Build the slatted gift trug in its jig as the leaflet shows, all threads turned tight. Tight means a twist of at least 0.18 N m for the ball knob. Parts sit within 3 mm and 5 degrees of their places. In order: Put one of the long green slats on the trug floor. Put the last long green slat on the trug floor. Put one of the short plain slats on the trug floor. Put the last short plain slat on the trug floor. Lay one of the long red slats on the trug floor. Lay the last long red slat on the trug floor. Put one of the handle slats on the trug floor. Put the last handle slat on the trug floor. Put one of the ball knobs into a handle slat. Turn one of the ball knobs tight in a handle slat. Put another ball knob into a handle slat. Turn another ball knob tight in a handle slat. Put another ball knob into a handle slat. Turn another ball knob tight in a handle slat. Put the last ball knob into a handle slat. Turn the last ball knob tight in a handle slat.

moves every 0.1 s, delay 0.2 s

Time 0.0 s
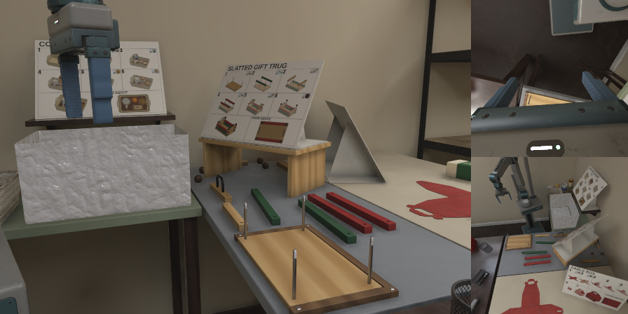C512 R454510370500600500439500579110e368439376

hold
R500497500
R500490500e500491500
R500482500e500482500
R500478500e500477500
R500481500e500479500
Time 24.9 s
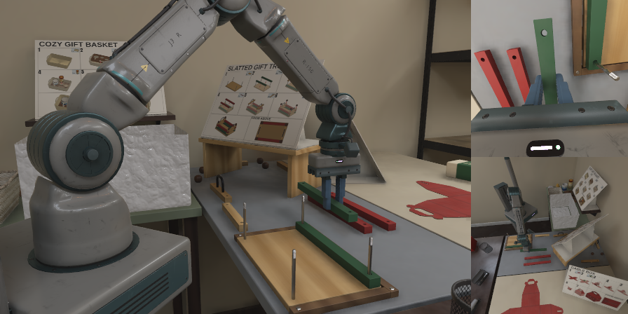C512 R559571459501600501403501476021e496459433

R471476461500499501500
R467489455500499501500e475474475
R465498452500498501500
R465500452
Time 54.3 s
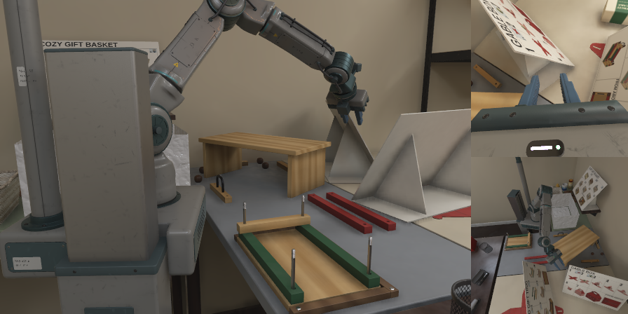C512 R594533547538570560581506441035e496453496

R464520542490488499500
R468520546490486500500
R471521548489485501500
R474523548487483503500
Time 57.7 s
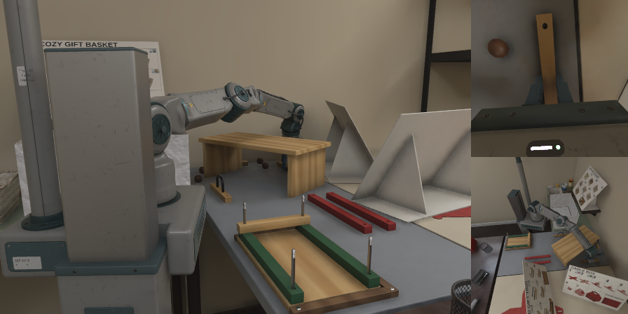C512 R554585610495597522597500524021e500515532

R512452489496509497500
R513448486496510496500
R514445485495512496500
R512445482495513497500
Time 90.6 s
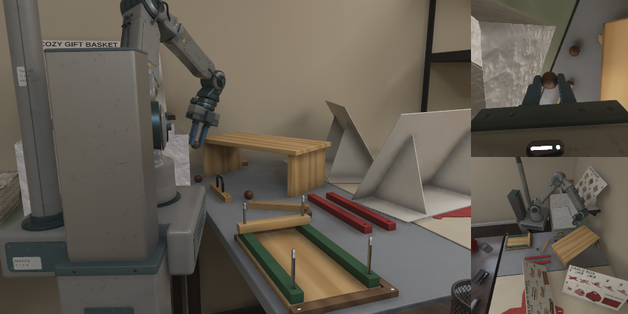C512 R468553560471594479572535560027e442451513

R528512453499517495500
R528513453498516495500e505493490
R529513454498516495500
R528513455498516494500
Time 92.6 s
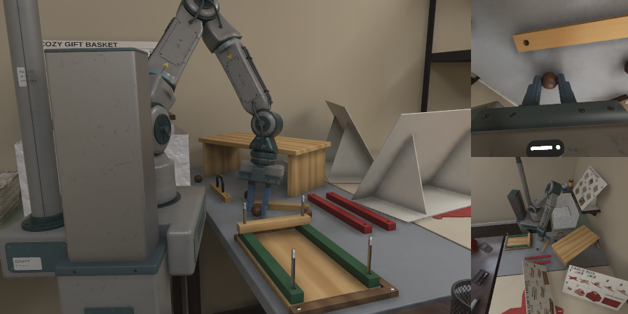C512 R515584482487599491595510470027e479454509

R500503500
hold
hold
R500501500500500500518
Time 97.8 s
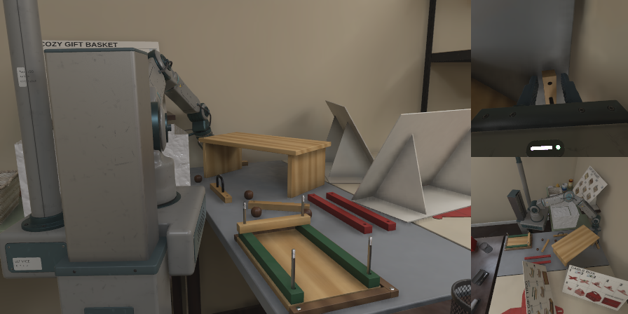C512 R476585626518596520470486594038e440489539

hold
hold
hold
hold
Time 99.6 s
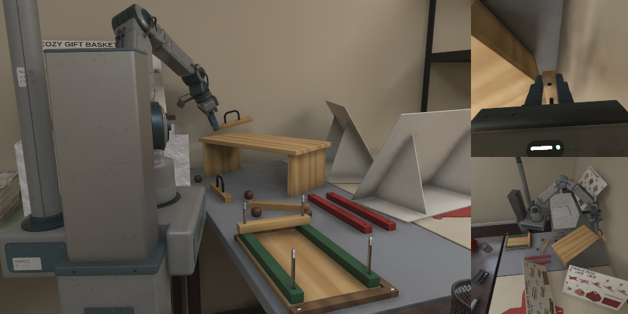C512 R484543614532588534464478591022e433459519

R524499444499517501500
R524500443498517501500e493487481
R524501443498517501500e494488483
R522501443498517501500e496489484
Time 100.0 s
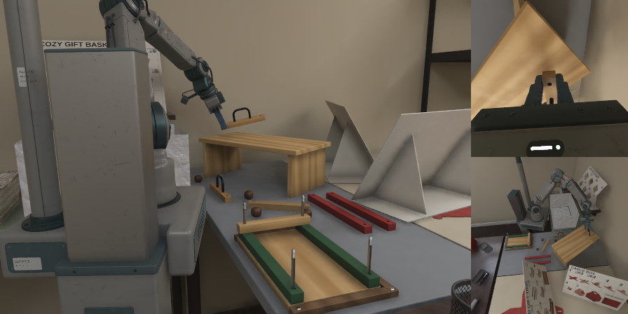C512 R493540591538589526486478597022e429450508

R523501443498518501500e498490484
R523502443498518502500e500492486
R523502444499517502500
R523503444499517501500
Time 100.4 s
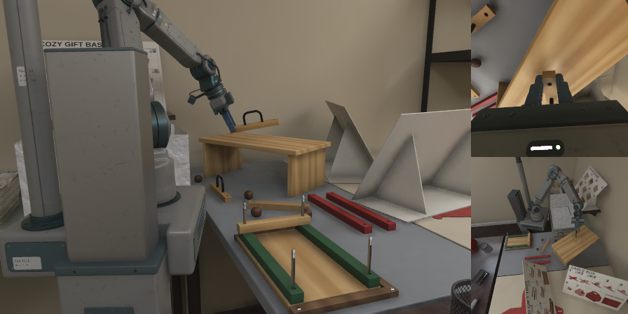C512 R502541568541590514510480597022e428445501

R523505444498517501500
R524508445498517501500
R525511446498517502500
R526514447499516502500
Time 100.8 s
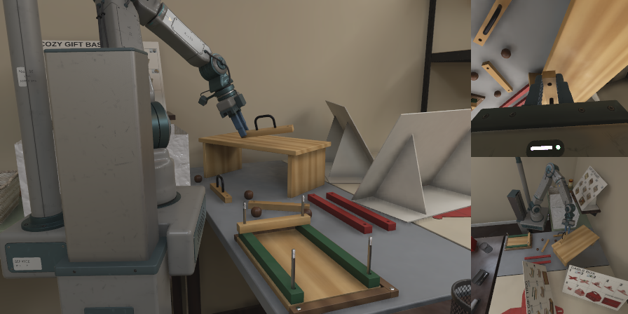C512 R511542544541591503534482592022e429442496

R526517449499515503500
R526520451499515503500
R527522452500515503500
R527523452500515504500
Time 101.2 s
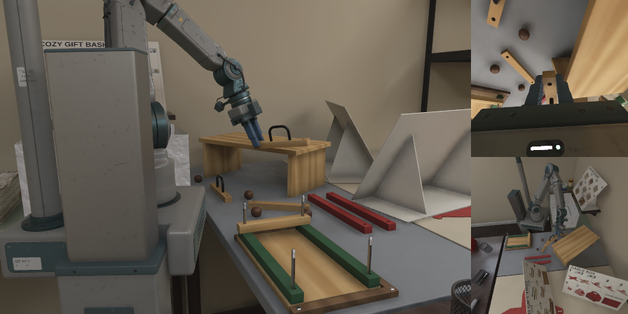C512 R521548522537593492555485582022e436441496

R528522453500515504500
R527522453500514504500
R526523454500514504500
R526524453500514504500
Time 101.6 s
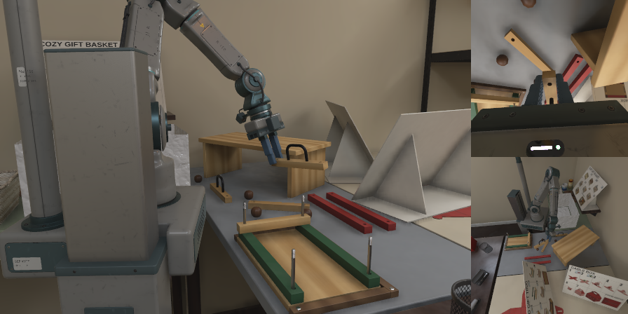C512 R532557503529594485572489568022e451442501

R527524454500515504500
R527525455500514504500
R526526457500514504500
R523528461500513503500
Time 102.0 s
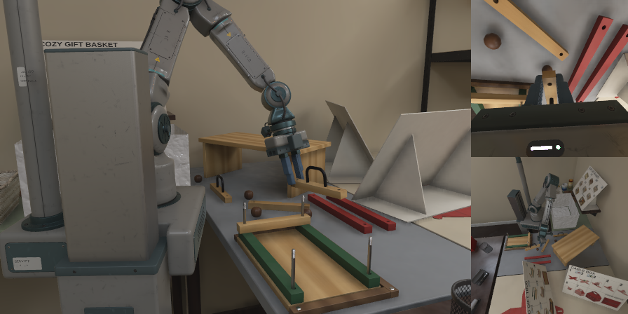C512 R543567483520596480585493552022e472447503

R519529467501512503500
R515526475501509503500
R511521482501507502500
R506511491500504501500
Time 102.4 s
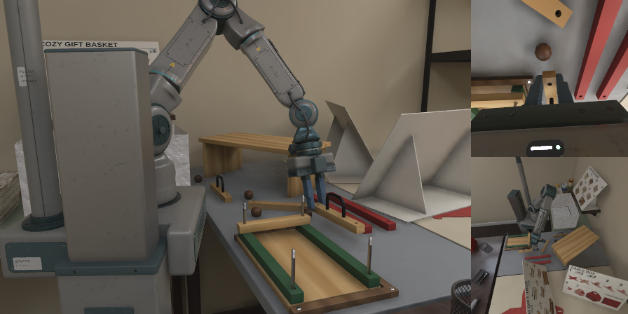C512 R553579467510597478594498535022e493455501

hold
hold
R499500500
hold
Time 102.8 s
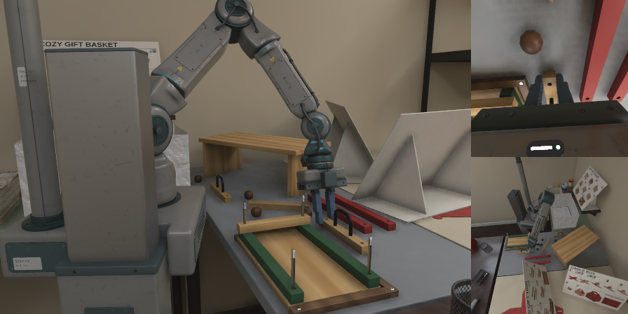C512 R556584463507597478596500529022e501460500

R500501500
R500502500
hold
hold
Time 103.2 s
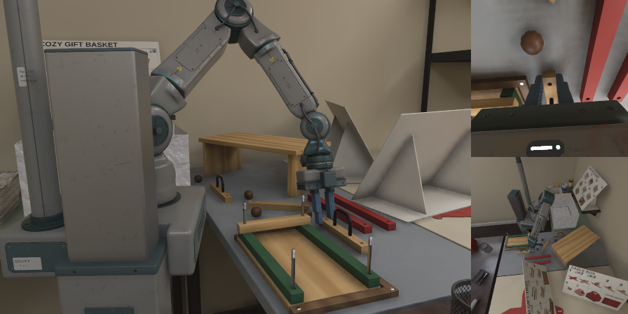C512 R555585463507597478596500529022e501460500

R500500500
hold
R500500500500500500518
hold
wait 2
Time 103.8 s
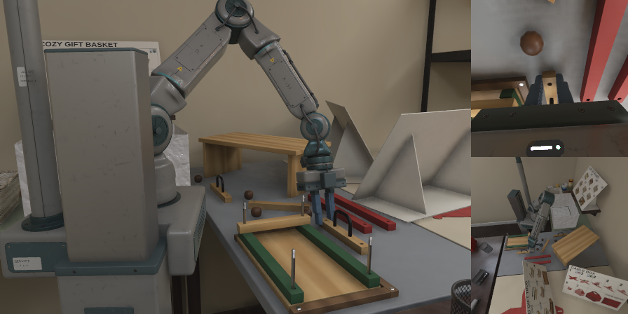C512 R556585463507597478596500529033e501460500

R501498500501501500500
R504487499505505501500
R510475499510509502506
R523466500514514502500
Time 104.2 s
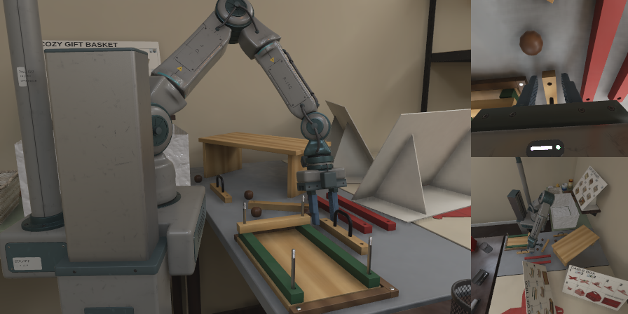C512 R556585463506598479596500528040e502460500

R534463503517517501500
R542463505519519500500
R544464506520519499500
R545465506520519499500
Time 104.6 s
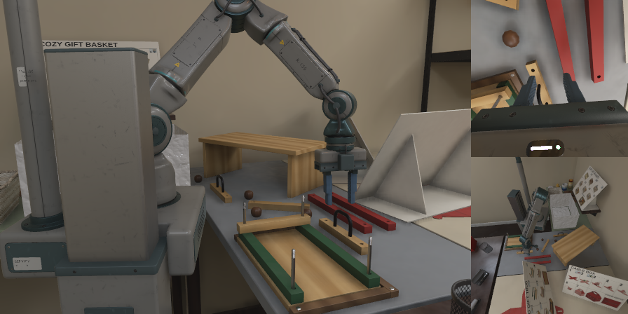C512 R566570463502600499600498507046e503454490

R547465507520519499500
R548466507520518499500
R548466506520518499500
R548467506519519499500
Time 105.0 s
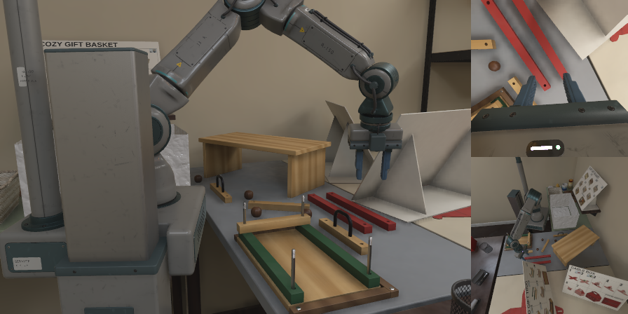C512 R586555466507596525598499479046e509454479

R549467507519519500500
R551467508519519500500
R552468508519519499500
R551469510519520499500
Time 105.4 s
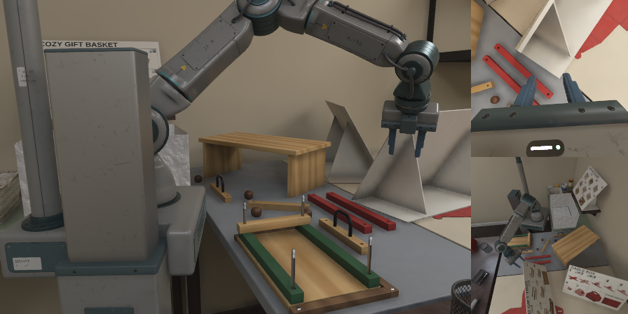C512 R606541468517587547589507455046e517459470

R550468512520520499500
R550468517519520499500
R549469522519521498500
R546473530518521498500
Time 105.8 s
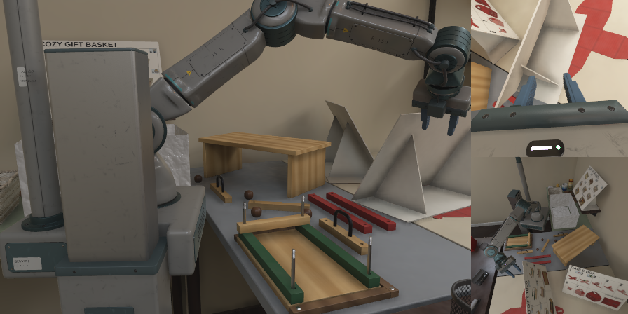C512 R627527471532572562574522436046e525466462

R543477536518521497500
R539484543516520497500
R534490545514519497500
R526495542512516497500e501508524
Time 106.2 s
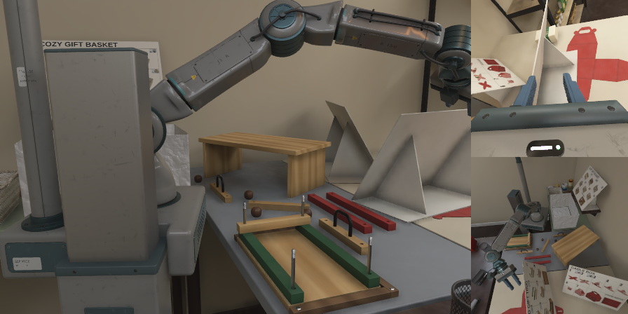C512 R645516483552554566554538425046e529472462

R520500533509513498500
R511502520505508499500
R504501508
hold
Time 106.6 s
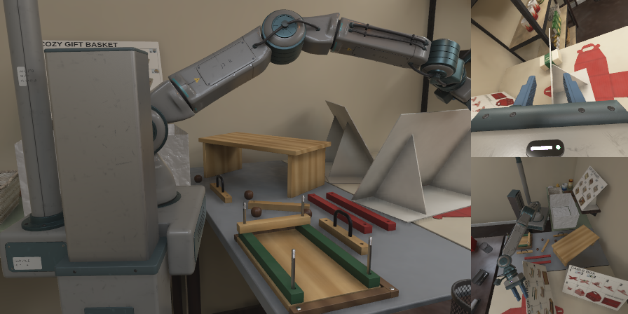C512 R656514499566543561540549422046e530475470

hold
R495510503497497505500
R490519506495494510500
R488523506494493511500
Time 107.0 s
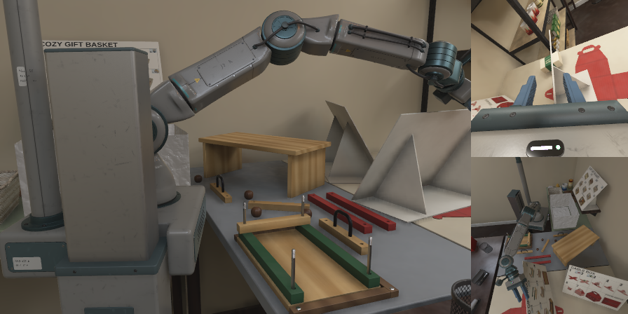C512 R656515499567543561539549422046e530476471

R488520504495494510500
R492512502497496507500
hold
hold
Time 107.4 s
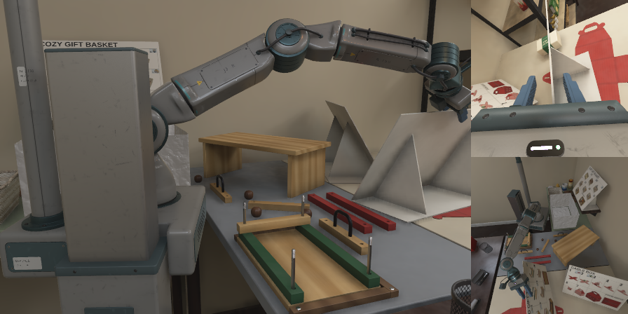C512 R651523501554557562539549422046e532480471

R500500500500500500460
R500500500500500500460
R500500500500500500469
hold
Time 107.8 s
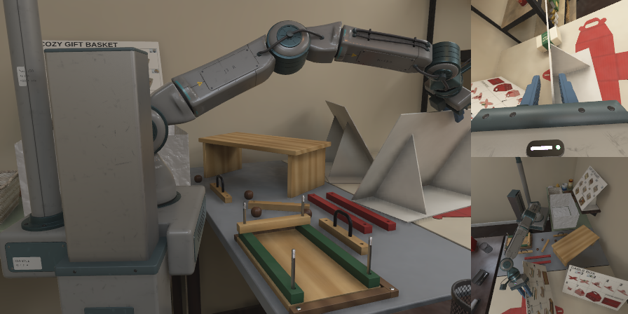C512 R651524502553558562539549422016e533481471

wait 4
R500499501
hold
hold
hold
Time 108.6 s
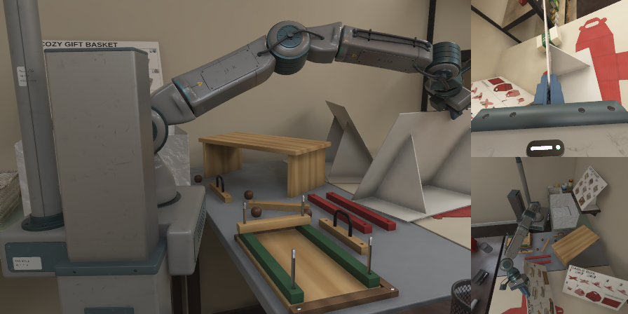C512 R651524502553558563539549422003e533481471

R500485500
R498471499
R489459492500500499500
R479457484501499499500
R470459478
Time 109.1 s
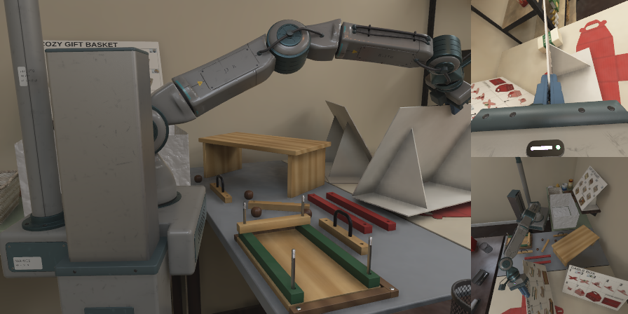C512 R651518502552558562539549422003e532480471

R465465474501498500500
R463469473
R462470472500498500500e470466493
R460471473500497500500e470469493
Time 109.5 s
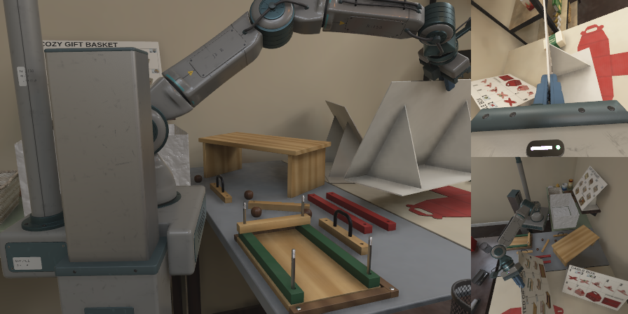C512 R640503494552557563540549423003e522464469

R458473475501495501500
R456475477501492500500
R453478480501489500500
R450480485501485500500
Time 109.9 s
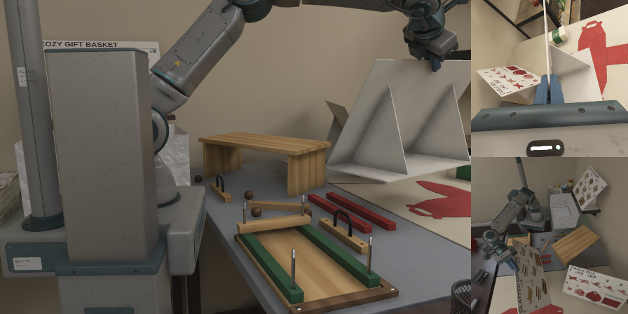C512 R623491483549558565544549424003e510451466

R448483489500483501500
R450487493500481500500
R452491498501480500500
R454494504501480500500
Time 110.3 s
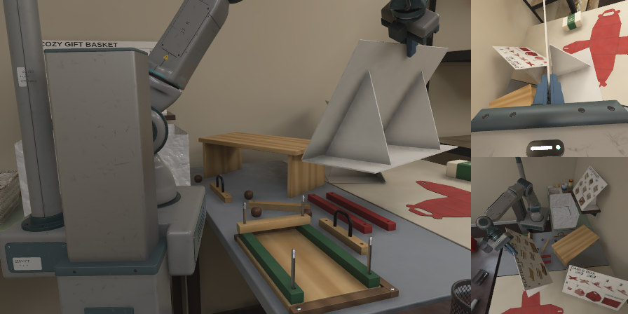C512 R603483477535558574558549434003e499442460

R456494510501480501500
R457494518501480501500
R458495524501480500500
R460497532501480500500
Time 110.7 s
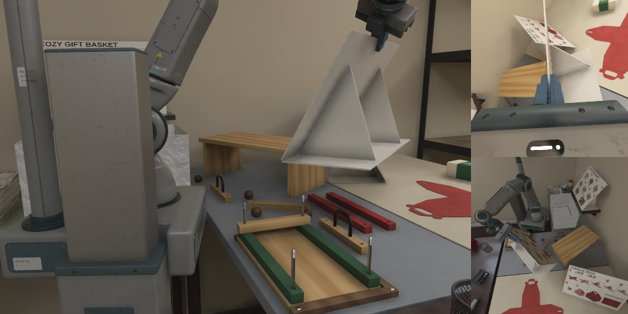C512 R584480478513558581574548453003e493439457

R461497538500480501500
R465498543500481501500
R469498546501482500500
R472499548501484500500
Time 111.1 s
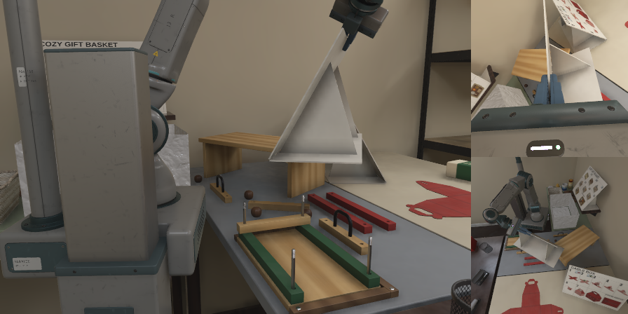C512 R567478490490558581584549475003e487436459

R474499548500485501500
R475499549500485501500
R476499549500485500500
R477500549501485500500
